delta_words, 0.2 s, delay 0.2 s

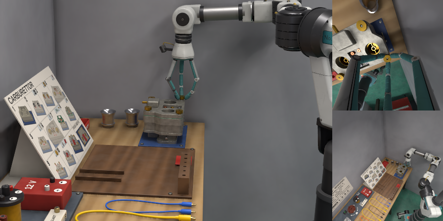R 69 522 1977, 0 100 5, 84 -3 55, 18, tips 0 -16 198, 12 8 199, -13 9 199. Base. Camera 644, 1 28 96, 100 -2 0

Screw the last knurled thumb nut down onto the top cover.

R near 1 cw 62 tipleft 3 close 15t500512496i485491494m512489495
